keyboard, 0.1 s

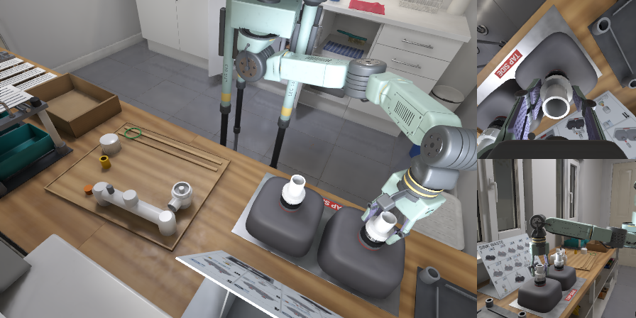R 368 508 305, 0 100 0, 37 0 -93, 53. Base. Camera 659, 5 72 69, 100 -7 0

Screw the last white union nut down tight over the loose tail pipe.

> e12 x9
